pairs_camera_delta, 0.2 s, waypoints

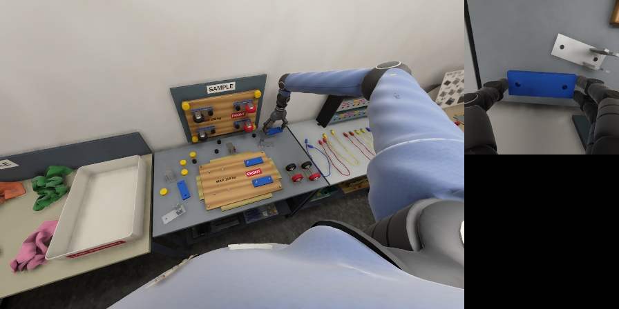R 308 -183 1133, 1 60 80, -95 24 -17, 115, tips 0 -70 177, 15 68 178, -15 68 178. Camera 863, 0 -61 -79

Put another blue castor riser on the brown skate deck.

position x=-16 y=+2 z=-50 rotation rx=-0.4 ry=-0.1 rz=+0.0 grip=-15 thumb thumb_x=+0 thumb_y=+16 thumb_z=+1 index index_x=+0 index_y=-11 index_z=+1 middle middle_x=+0 middle_y=-10 middle_z=+1
